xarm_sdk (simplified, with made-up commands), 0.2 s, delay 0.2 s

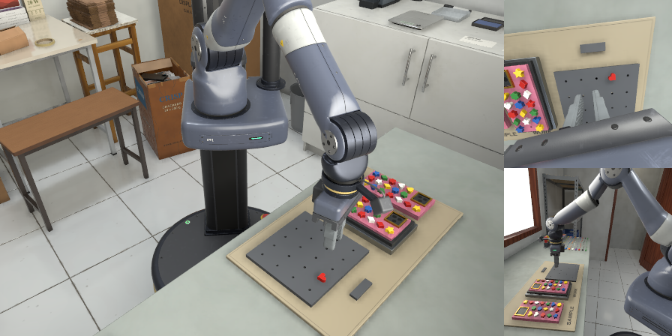R 561 200 890, 0 0 -100, 78 -63 0, 20. Base. Camera 1116 5 1470, -80 6 -59, 8 100 -1
arm.set_servo_cartesian([560.6, 200.1, 890.3, -180.0, 0.0, 51.0])
arm.set_gripper_position(155)
base.move(0.0, 0.0, 0.0)

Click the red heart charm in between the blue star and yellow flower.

arm.set_servo_cartesian([609.3, 172.8, 866.0, -180.3, 0.0, 47.3])
